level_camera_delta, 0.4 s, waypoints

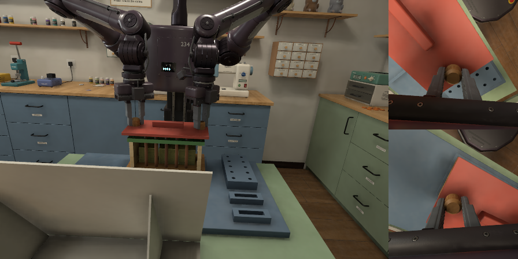R -178 228 708, 0 100 0, 85 0 52, 27. L 32 226 704, 0 100 1, 69 -1 73, 27. Base. Camera 409, 2 33 94, 100 -5 0

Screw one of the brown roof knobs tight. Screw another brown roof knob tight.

R500501501500567500474 L499501500499567501473 B500500500
